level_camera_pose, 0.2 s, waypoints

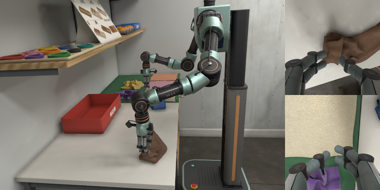R 1 526 1741, 0 100 0, -17 0 -99, 8, tips 0 -13 145, 12 12 147, -12 11 146. L -20 561 910, 7 99 15, 42 -16 89, 22, tips 0 20 146, 12 -19 146, -12 -19 147. Base. Camera 630, -2 32 95, 100 7 0
R500631685500600500483500401008t500500500i500500500m500500500 L495640478507599515542484589022t500500500i500500500m500500500 B500500500

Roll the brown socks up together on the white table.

Rt500499501i500500499 L495645476508599515544483588023t500501499m500499500
